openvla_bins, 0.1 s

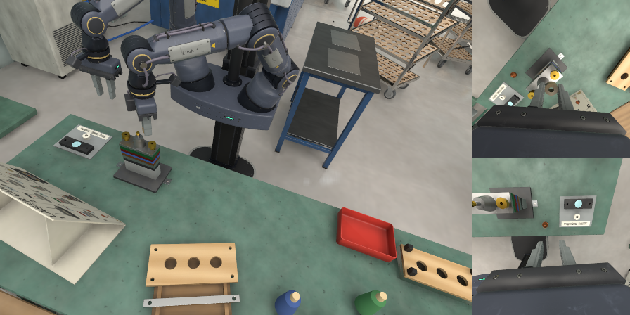R -414 -206 851, -16 67 73, -96 -28 5, 32. L -261 -87 779, -16 67 73, 39 72 -58, 25. Base. Camera 1576, 16 -67 -73

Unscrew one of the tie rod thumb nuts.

138 141 120 127 129 130 73 146 134 127 128 125 125 0 128 128 128
